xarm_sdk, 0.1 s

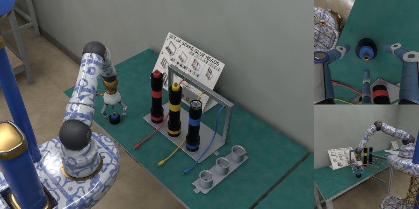R 442 332 779, 0 -1 -100, 100 5 0, 80, tips 0 -48 147, 42 24 146, -41 24 146. Base. Camera -321 -867 2132, 49 55 -68, 74 -67 0
arm.set_servo_cartesian([441.9, 332.1, 779.1, -179.8, 0.3, 92.9])
arm.set_gripper_position(478)
arm.move_thumb(0.0, -47.8, 146.5)
arm.move_index(41.9, 24.2, 146.3)
arm.move_middle(-41.4, 23.8, 146.2)
base.move(0.0, 0.0, 0.0)

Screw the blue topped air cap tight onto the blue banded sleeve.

arm.set_servo_cartesian([441.3, 331.5, 750.8, -180.0, 0.2, 92.8])
arm.set_gripper_position(427)
arm.move_thumb(0.0, -42.8, 146.5)
arm.move_index(37.9, 21.2, 146.3)
arm.move_middle(-38.1, 21.4, 146.2)
